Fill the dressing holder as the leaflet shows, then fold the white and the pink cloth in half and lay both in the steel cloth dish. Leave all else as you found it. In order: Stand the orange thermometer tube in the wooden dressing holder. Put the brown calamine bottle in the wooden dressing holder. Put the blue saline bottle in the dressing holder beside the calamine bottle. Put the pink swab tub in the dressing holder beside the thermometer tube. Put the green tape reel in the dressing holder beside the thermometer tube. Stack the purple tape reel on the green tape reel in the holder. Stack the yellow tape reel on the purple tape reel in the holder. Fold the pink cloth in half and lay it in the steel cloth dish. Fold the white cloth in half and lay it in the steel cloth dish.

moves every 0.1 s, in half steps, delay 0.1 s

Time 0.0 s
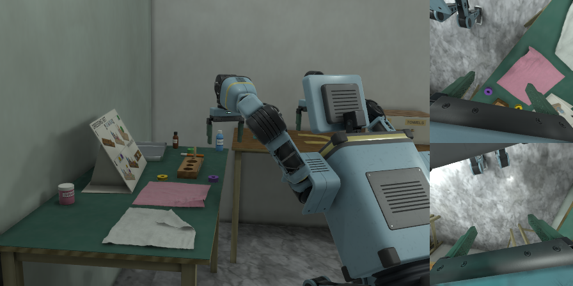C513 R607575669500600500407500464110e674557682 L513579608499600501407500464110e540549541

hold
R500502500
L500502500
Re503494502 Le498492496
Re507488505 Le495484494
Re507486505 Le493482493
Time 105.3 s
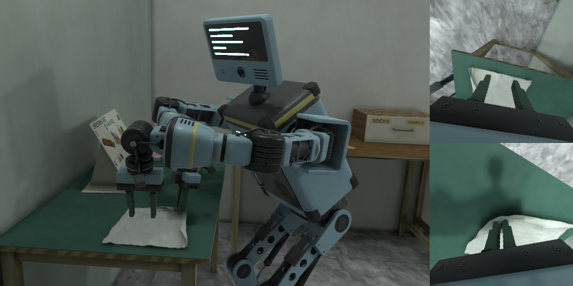C513 R477623552482598488555500417008e454554627 L456602490501599514400500506046e532557486

R542514527485482521500
R539522525487484518500
R530522520489488512500e505498493
R520518514492492509500e502502494
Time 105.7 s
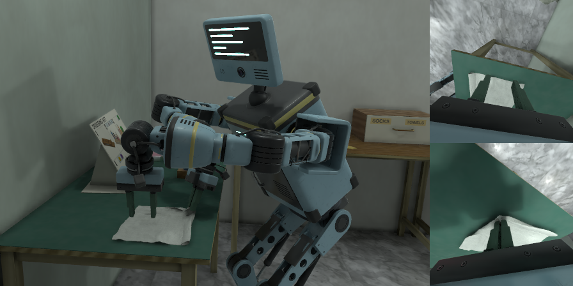C513 R485626558470592474565500424003e454552628 L456602490501599514400500506046e532557486

R510510507497496505500e501504496
R503504502499498502500e502502497
hold
hold
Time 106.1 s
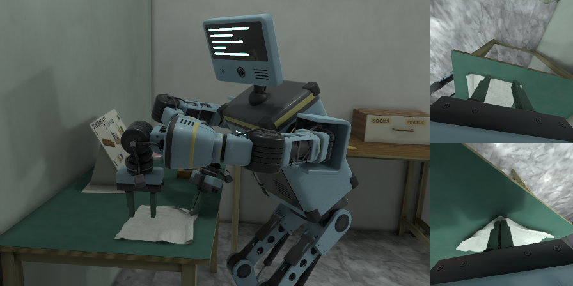C513 R487628559467590470567500426003e454552627 L456602490501599514400500506046e532557486

hold
R500498500500500500513
R502496501500500500529
R503496502
R504492505
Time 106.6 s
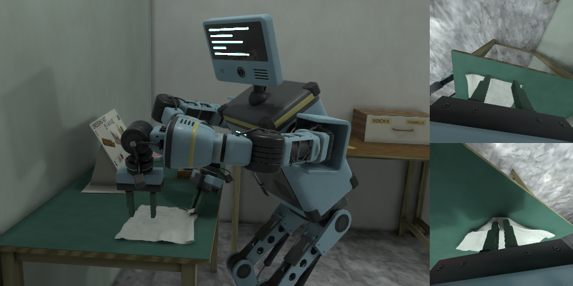C513 R487628559467590470567500426019e454552627 L456602490501599514400500506046e532557486

R507480507
R509466508503498499500
R499456509505490496500
R487456508509482494504
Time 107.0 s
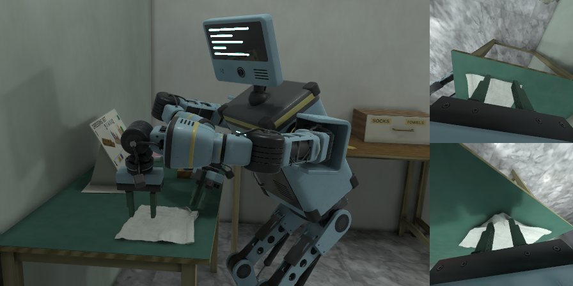C513 R489623561468590471568500426032e454549628 L456602490501599514400500506046e532557486

R472472505513476495500
R466490501515472493503
R461498497516470491500
R461500497517470493500
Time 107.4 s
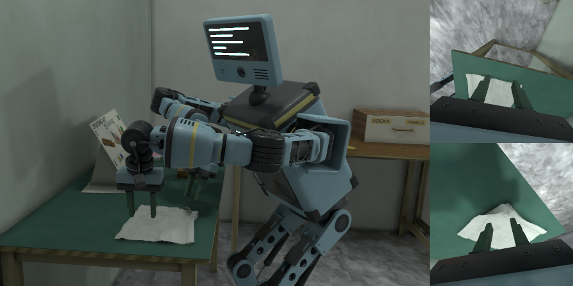C513 R484617562477594474579503439038e452546636 L456602490501599514400500506046e532557486

R461502497517472493500e493500517
R461502497515472493504 L500502500
R460500499515472493500 L500510510496500499500
R460500499515470493500 L500520524493500500500
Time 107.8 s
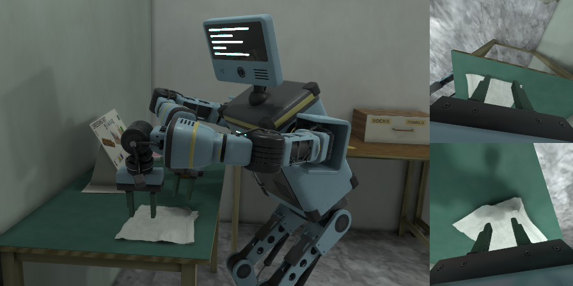C513 R475617561487598482591504458042e450547639 L456602490501599514400500506046e532557486

R460500499516470494500 L502534540490500500500
R460500499516472494503 L505544549490500500500
R462500498515474493500 L505548552489500502500
R467500499513476495500 L503544548487500501500
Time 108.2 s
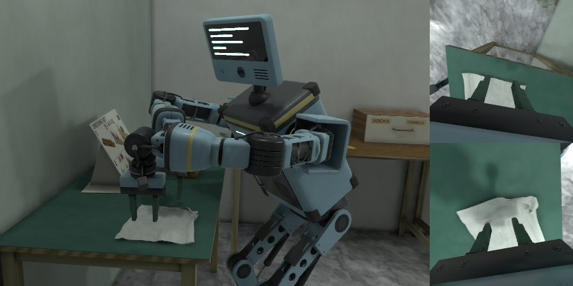C513 R466617561495600492598503479045e450550639 L457609498501600507400500506046e533559485

R474500499511482495500 L503532538490500500500
R483500500507488497500 L502520526
R490500500503494499500 L502512511498500499500
hold
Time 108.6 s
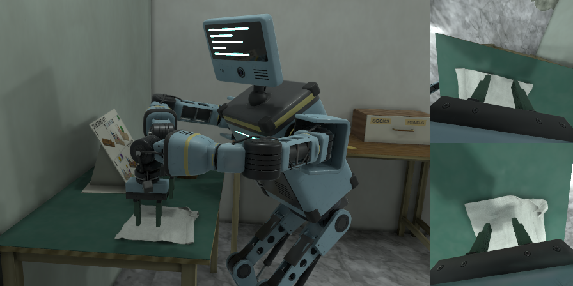C513 R460617561500600500600500494045e450552637 L457616506500600500400500506046e531561486

hold
L500500500
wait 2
R515508503500502500500 L508508510
R530518509500504500500e499498502 L517516521502502501500e510500492
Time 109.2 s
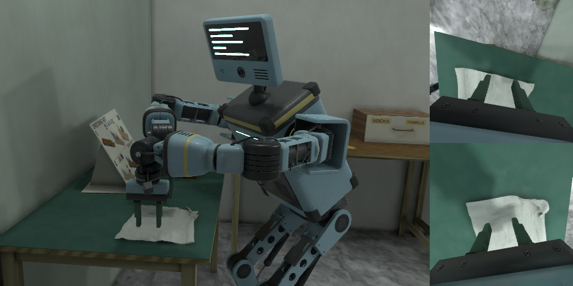C513 R460617561500600500600500494045e450552637 L457617507500600500400500506046e531562486

R547532513497508501500e498500503 L527530531502504501500
R553540515497510501500 L531538536503504499500
R538550512498506499500 L522550528
R517550504 L509548511
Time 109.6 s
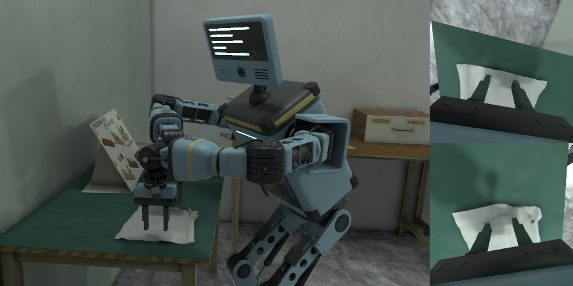C513 R469623563500600499599500489045e450553637 L462623513500600501400500508046e534564484

R504540501 L503542502
R502528501500500500500 L500528500
R500514500 L500514500
hold
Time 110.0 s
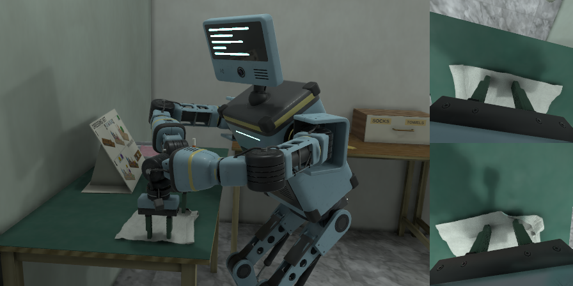C513 R471631564500600498599500488045e449558636 L463631514500600502400500508045e534568484

hold
R500510500501500498494 L500512500501500498493
R500510500503500499490 L500510500501500498490
R500510500502500501490 L500510500499500497490
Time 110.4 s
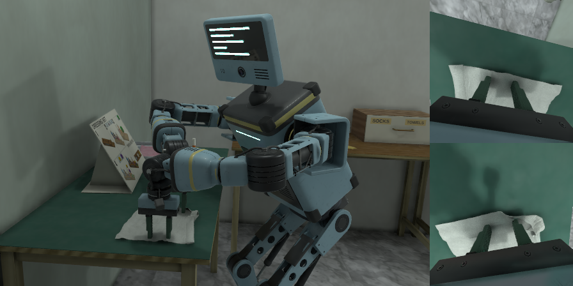C513 R471631564500600498599500488038e449558637 L463631514499600501400499508037e534568484

R500510500502500501490 L501510498498500499490
R497510501501502498490 L503510499498500499490
R494510501503502499490 L503510499499500497490
R494508501503500499490 L500510500499500497490
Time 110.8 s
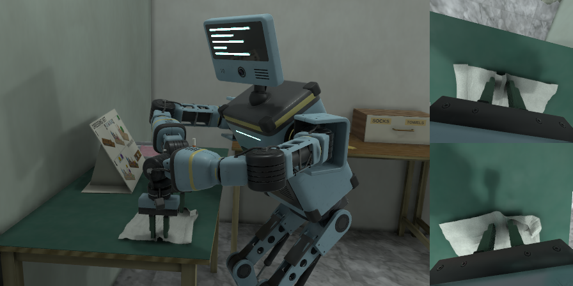C513 R471631564500600499599500487021e450558636 L463631514499600500400499508020e534568484

R499508502503500499490 L501510498498500499490
hold
R500508500503500499494 L501510498498500499494
R500508500503498499494 L501510498499500497495
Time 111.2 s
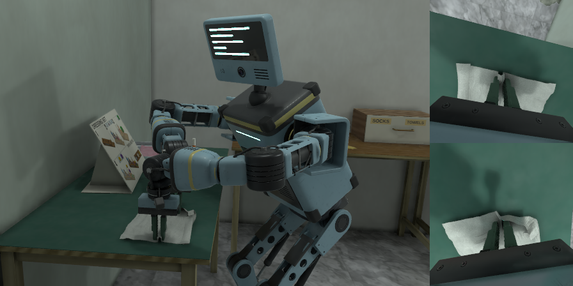C513 R471631564500600501599500487005e450558635 L463631514499600499400499508005e533568484

hold
R500506500503500499500 L500506500498500499500
R500504500 L500504500
hold
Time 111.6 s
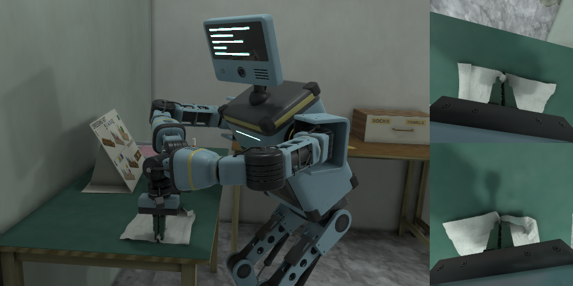C513 R471631564500600502599500487003e450558635 L463631514500600498400500508003e533567484

hold
R500484500 L499484497500502500500
R500460500e503472507 L499462497500504500500e501476498
R499436502498502499500e502458511 L498436499502504501500e504462498
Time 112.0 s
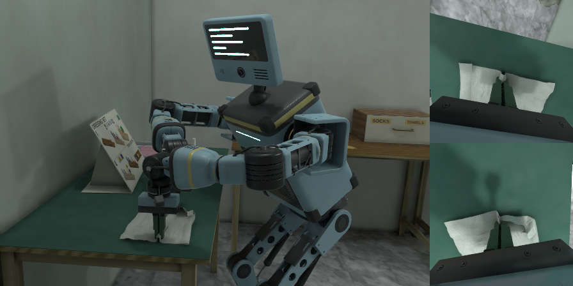C513 R471629564500600502599500488003e450557635 L463628514500600498400500509003e533567484

R501420503 L500420500503504499500
R500414500499502502500 L499414497503504499500
R499414502 L498416499501504498500
R494414505498498499500 L501416506501500498500
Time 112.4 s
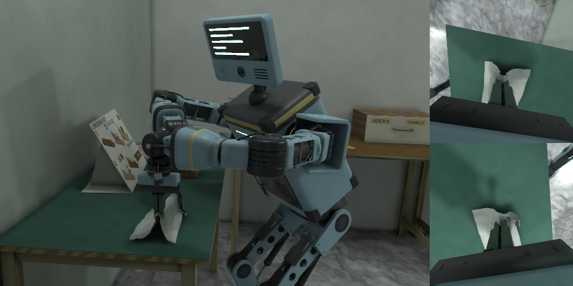C513 R471612564500600501599501486003e451548637 L463611514500600499401500512003e534559484

R486418513498492499500e503460524 L503418517500494500500e498458510
R473432528500480500500e499466536 L506430533500484500500e495460511
R463446540500470500500 L511446551500472500500e490466515
R456464543500466500500 L514466561501466498500
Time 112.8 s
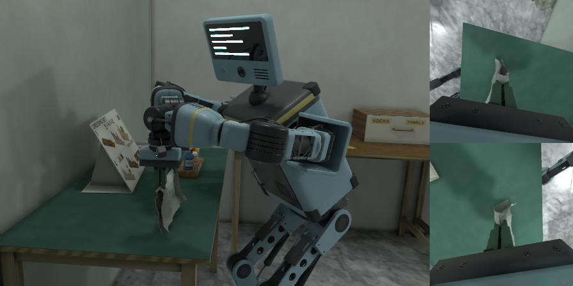C513 R467595568500600500600500497003e451540643 L465595519500600500400500503003e534550486

R455476544500466500500 L514476563501466498500
R456484543500466500500 L514484561500466500500
R455484544500464500500 L514482561500464500500
R455484544500464500500 L514482561500464500500
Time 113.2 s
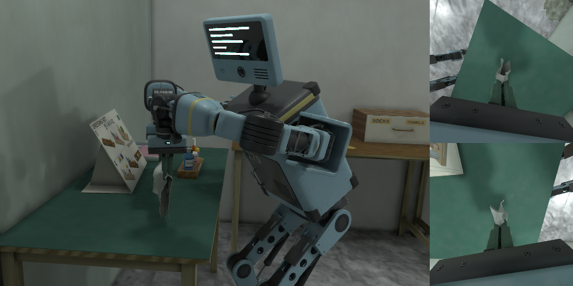C513 R457590578500600500597500523003e449540654 L468590533500600500403500477003e531546489

R456484543500464500500 L514484561500464500500
R455484544502464501500 L514484561500464500500e486472524
R456484543502466501500e500498539 L514482561500464500500
R457484541500468500500 L513482558501466498500
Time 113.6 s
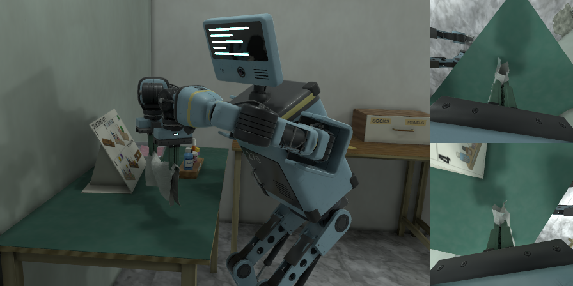C513 R447586588500600500587500548003e447542663 L471586546500600500412499452003e527542493

R461484539500468500500 L512486552501470498500
R471490528500476500500 L509490540500476500500
R480494518500484500500 L505492528500484500500
R490496508 L503496514
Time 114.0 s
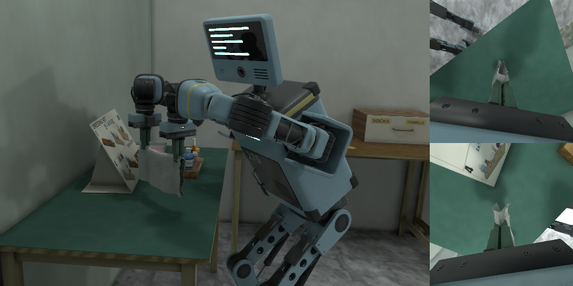C513 R440583595500600500576500565003e447542670 L473583556500600500424500435003e524537499

R496498502 L502500504500498500500
R500500500
hold
hold
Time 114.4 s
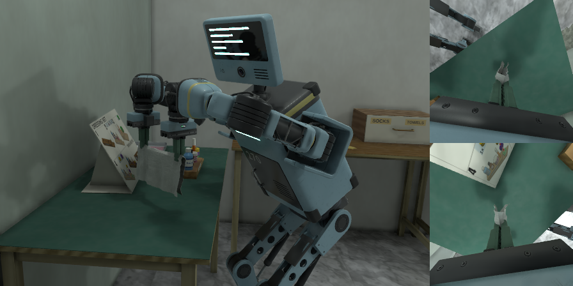C513 R439583596500600500575500567003e447542671 L474583558500600500426500433003e524537500

hold
hold
hold
hold
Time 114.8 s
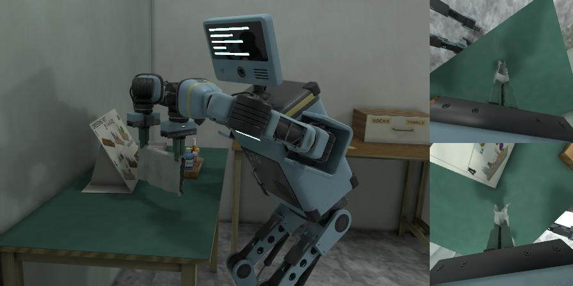C513 R439583596500600500575500567003e447542671 L474583558500600500425500433003e524537500

hold
hold
hold
hold
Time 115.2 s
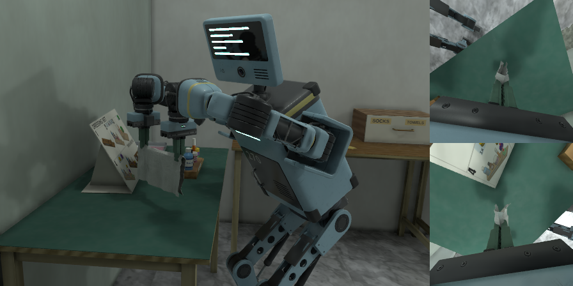C513 R439583596500600500575500567003e447542671 L474583557500600500425500433003e524537500

hold
hold
hold
hold
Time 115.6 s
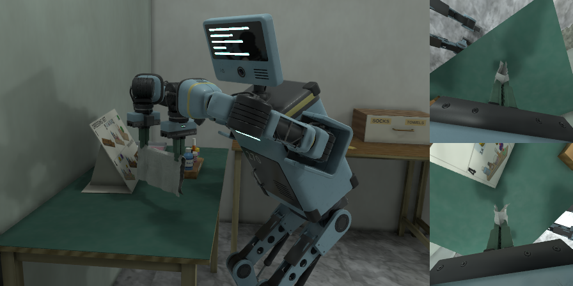C513 R439583596500600500575500567003e447542671 L474583557500600500425500433003e524537500

hold
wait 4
B500497497
B500493492
R498500503500498500500 B500490488
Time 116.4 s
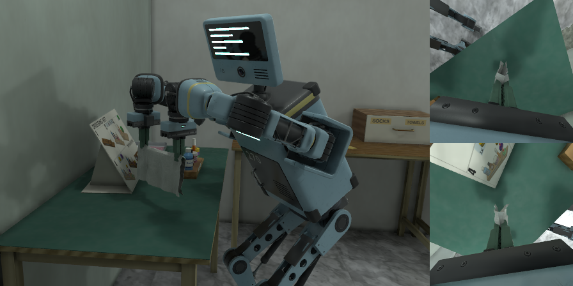C513 R439583596500600500575500566003e447542672 L473583558500600500425500434003e523537500

B500486483
B500483479
B500479475
B500476471
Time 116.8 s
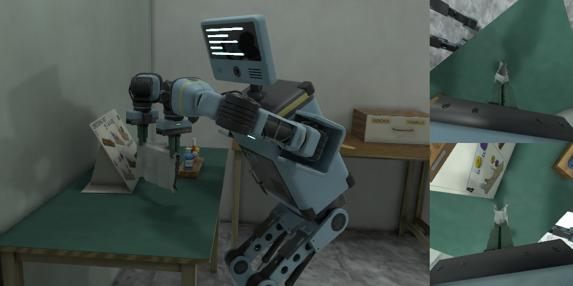C513 R436583608500600500577500563003e448542683 L468583568500600500422500437003e515537508

B500473468
B500471465
B499468462
R502500501 B499466459
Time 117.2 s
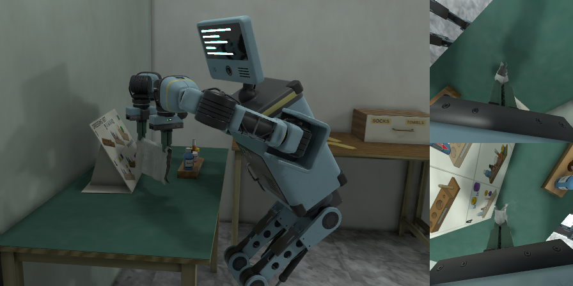C513 R430583632500600500583500556003e450542705 L459583589500600500416500445003e500537524

L501498503 B499465457
B499463456
B499462455
B499462454
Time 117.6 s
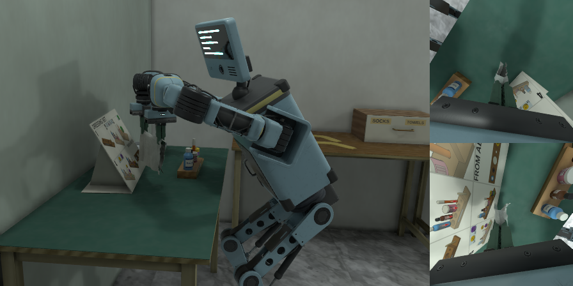C513 R428583664500600500590500544003e456542735 L450583618500600500410500456003e482537549

B499462454
B499462454
B499463455
B499464456
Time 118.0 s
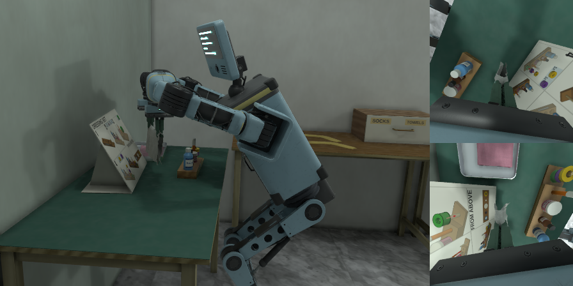C513 R429583700500600500595500531003e467542766 L445583651500600500405500469003e467537578

B500466458
B500467461
B499469463
B499472466
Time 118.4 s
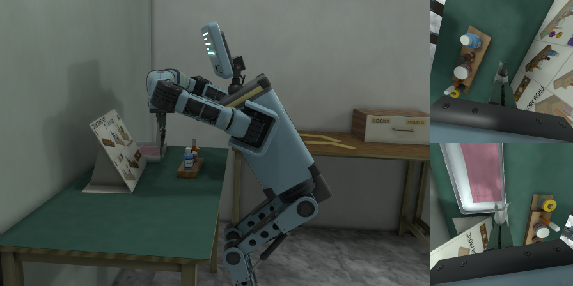C513 R435583732500600500598500519003e481542792 L444583681500600500402500482003e457537606

B500475469
B500477473
B500481477
B500484481
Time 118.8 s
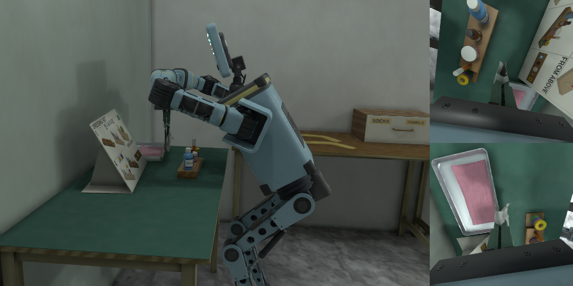C513 R442583755500600500600500509003e494542811 L447583704500600500400500492003e452537628

B500488485
B500492490
B500495494
hold
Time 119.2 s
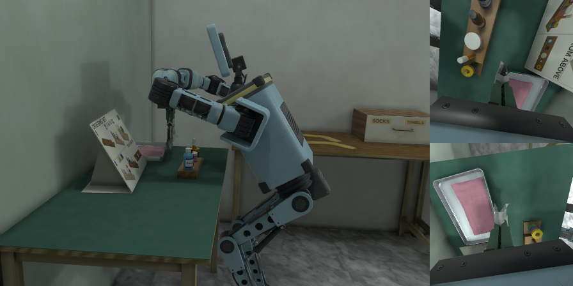C513 R446583766500600500600500504003e501542819 L449583715500600500400500496003e450537638

hold
hold
hold
hold
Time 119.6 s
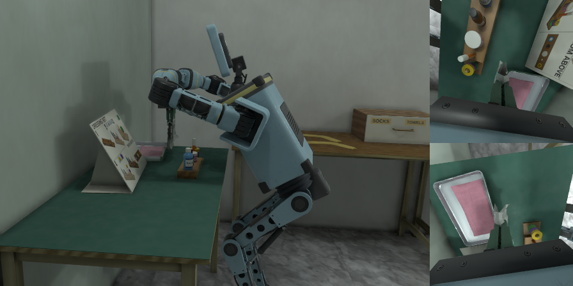C513 R447583767500600500600500504003e501542820 L449583715500600500400500497003e450537639

hold
hold
hold
hold
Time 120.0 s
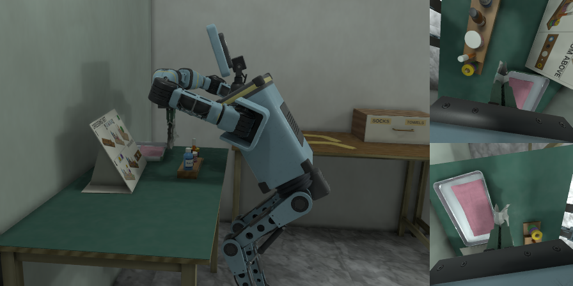C513 R447583767500600500600500504003e501542820 L449583715500600500400500497003e450537639

R501502503 L501502503
R502510518 L502510518
R501522537 L503522538
R502538564 L503538563
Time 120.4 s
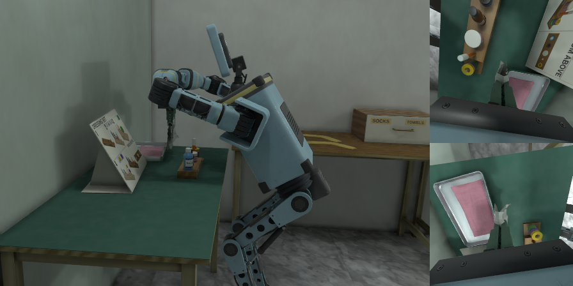C513 R447584768500600500600500504003e502543821 L449584717500600500400500497003e450537641

R500550580 L503548577500498500500
R490556578 L491556576e500528573
R476560563 L477560565e503528563
R455558537 L453560536
